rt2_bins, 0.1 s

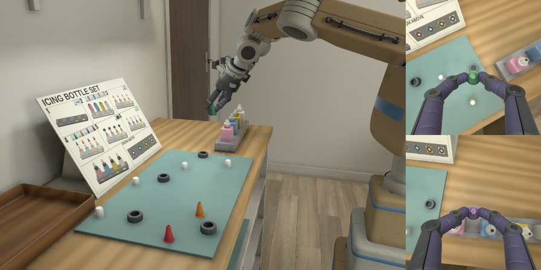R 626 -114 183, 53 9 -84, 17 -99 0, 12, tips 0 -15 146, 0 14 146. L 593 60 184, 51 -18 -84, -34 -94 0, 12, tips 0 14 146, 0 -15 146. Base. Camera 228 1019 425, 37 -88 -30, -92 -39 0

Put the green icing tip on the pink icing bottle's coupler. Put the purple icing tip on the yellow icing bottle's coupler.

0 128 128 128 128 128 128 255 128 128 128 128 128 128 128 128 128 128 128 128 255 128 128 128 128 128 128 126 110 124
